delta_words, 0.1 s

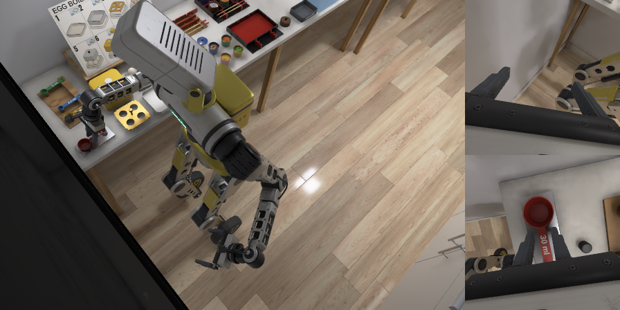R -474 1261 705, -21 95 -21, -71 0 70, 30. L 11 1265 268, -77 57 28, 35 0 94, 110. Base. Camera 2070, 8 89 45, 100 -9 0

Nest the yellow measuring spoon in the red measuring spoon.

R up 11 away 1 tipaway 0
